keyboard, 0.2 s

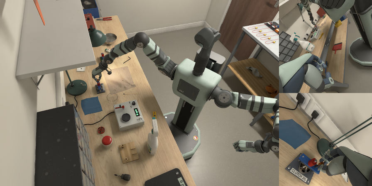R -296 1027 934, -3 100 -3, -98 -3 -17, 4, tips 13 30 105, 20 48 106, 5 46 105, -9 36 48. L 583 1000 390, 0 100 1, 94 0 -35, 6, tips 14 -26 90, 15 -53 92, 5 -36 63, -9 -34 56. Base. Camera 1115, 2 79 62, 100 -2 0

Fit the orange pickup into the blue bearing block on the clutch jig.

R> f2 x4 L> x1
